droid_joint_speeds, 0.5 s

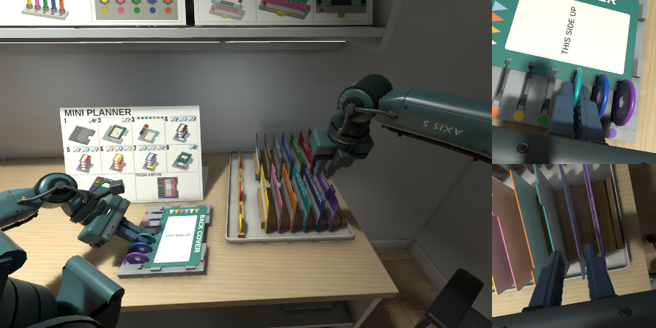R joints 102 5 -96 71 -89 73 38, 555 64 187, 30 17 -94, 50 -87 1, 23. L joints 106 121 -121 116 -69 62 -73, 269 419 40, 32 -52 -80, -86 -51 -1, 4. Torso joints 345. Base. Head 28 35. Camera 105 40 491, 72 38 -57, 47 -88 0

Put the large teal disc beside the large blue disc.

[0.00, 0.01, 0.00, 0.03, 0.00, 0.00, 0.01, 0.79, -0.03, 0.05, 0.15, 0.04, 0.03, 0.11, 0.03, 1.00, 0.001, 0.000, 0.000, 0.000, 0.00, 0.00]
